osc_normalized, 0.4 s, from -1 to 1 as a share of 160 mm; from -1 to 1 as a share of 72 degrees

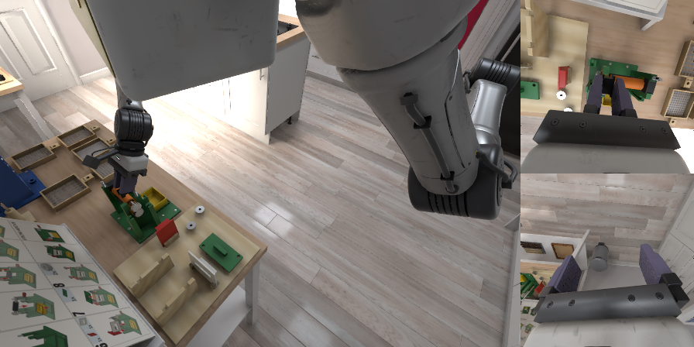R 575 -235 314, 3 7 -100, 52 -85 -4, 94. L -143 187 188, -45 -13 -88, -29 96 0, 18. Base. Camera -111 -393 721, 41 56 -72, 82 -57 3

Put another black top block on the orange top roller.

[0.000, 0.000, 0.000, 0.000, 0.000, 0.000, -1.00, 0.003, 0.001, -0.048, 0.000, 0.000, 0.003, 0.99, 0.000, 0.000, 0.000]
